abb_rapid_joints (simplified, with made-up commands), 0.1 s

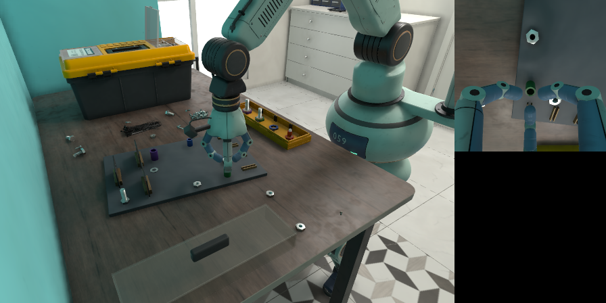R joints -1 30 93 0 46 122, 511 7 46, 0 0 -100, -52 -85 0, 26, tips 0 -21 132, 18 10 132, -19 11 133. Torso joints 161. Base. Camera 835 505 453, -46 -71 -53, -83 55 -1
MoveAbsJ [-0.7,30.4,92.8,-0.2,45.8,122.4], v10, fine, tool0;
g_MoveTo 26.3;
Set_thumb [0.0,-21.1,132.4];
Set_index [18.1,10.3,132.1];
Set_middle [-18.8,10.7,133.0];
Set_torso [161.0];
Set_base [0.0,0.0,0.0];

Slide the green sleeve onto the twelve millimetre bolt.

MoveAbsJ [-0.7,30.8,92.9,-0.2,45.3,122.4], v20, fine, tool0;
g_MoveTo 26.2;
Set_index [18.6,10.6,132.1];
Set_middle [-18.8,10.3,132.8];
Set_base [-0.1,0.0,0.0];
